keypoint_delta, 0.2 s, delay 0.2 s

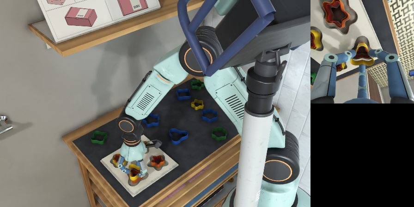R -99 894 740, 0 100 0, -34 0 -94, 37, tips 0 -26 146, 23 13 147, -23 13 146. Base. Camera 1823, -2 62 79, 100 3 0

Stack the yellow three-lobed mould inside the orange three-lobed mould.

R499510501497499487508500515t500504499i495497498m505498498 B500500500
